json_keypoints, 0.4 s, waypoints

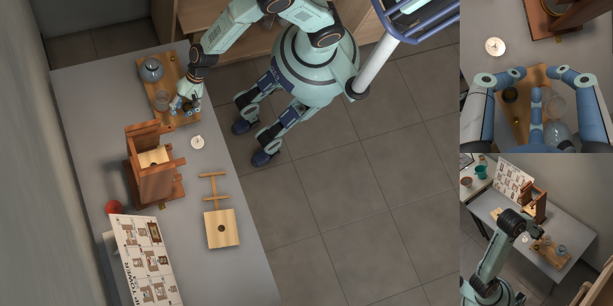R 483 -32 161, 42 23 -88, 59 -80 7, 33, tips 0 -25 147, 21 12 147, -21 12 147. Base. Camera 938 578 1945, -28 -21 -94, -85 51 14
{"arm": {"points": [432.8, -59.2, 266.3, 467.0, -10.5, 158.8, 498.2, -53.2, 162.5], "thumb": [0.0, -24.7, 146.9], "index": [21.4, 12.4, 146.7], "middle": [-20.8, 12.1, 146.5]}, "base": [0.0, 0.0, 0.000]}

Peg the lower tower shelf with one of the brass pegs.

{"arm": {"points": [322.0, -186.0, 201.1, 372.4, -124.6, 107.2, 410.4, -159.6, 119.8], "thumb": [0.0, -24.8, 146.9], "index": [21.6, 12.6, 146.8], "middle": [-21.1, 12.3, 146.7]}}
